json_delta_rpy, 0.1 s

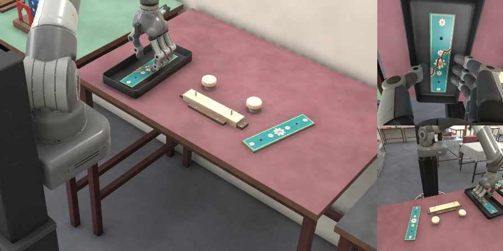R 653 306 856, 0 0 -100, 10 -99 0, 60, tips 0 -43 176, 30 41 178, 0 41 178, -30 40 178. Base. Camera -556 -960 1988, 58 52 -63, 69 -73 3

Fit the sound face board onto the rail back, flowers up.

{"arm": {"position": {"x": -0.1, "y": -0.4, "z": 6.5}}}
